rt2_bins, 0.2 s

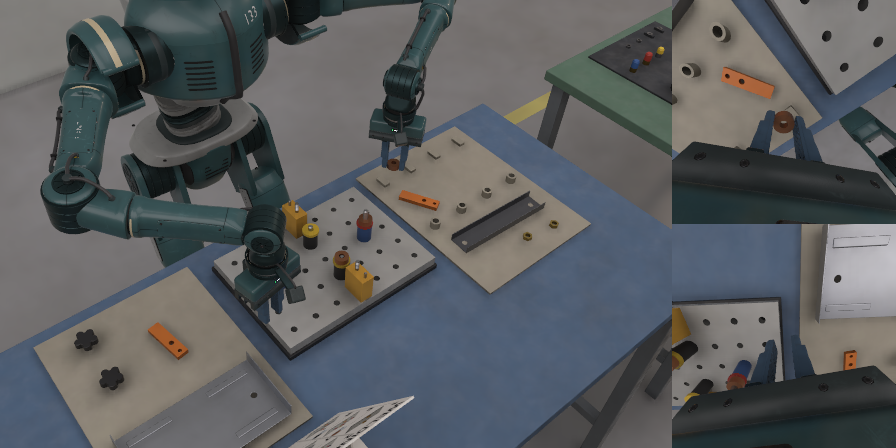R 523 -190 952, 0 0 -100, 18 -98 -1, 21. L 350 258 938, 0 0 -100, -80 -60 0, 27. Base. Camera 1176 -602 1971, -53 45 -72, 63 78 3

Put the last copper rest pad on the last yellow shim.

0 134 93 122 129 128 111 206 134 91 134 128 129 145 255 128 128 128
